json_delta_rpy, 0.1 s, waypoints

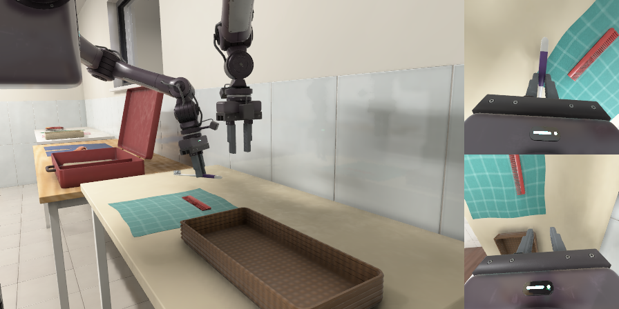R 502 -49 177, -1 0 -100, 100 1 -1, 34. L 505 213 62, 12 -17 -98, -83 -56 0, 13. Base. Camera 55 -784 302, 49 86 -16, 86 -50 -3

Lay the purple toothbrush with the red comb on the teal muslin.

{"right": {"position": {"x": -0.2, "y": -0.3, "z": 0.3}, "rotation": {"roll": 0.2, "pitch": -0.2, "yaw": 0.0}}, "left": {"position": {"x": -37.7, "y": -64.8, "z": 0.2}, "rotation": {"roll": -0.1, "pitch": 0.1, "yaw": -16.5}, "grip": 0.00}, "base": {"forward": 0.0, "left": -0.3, "turn_left": 0.0}}
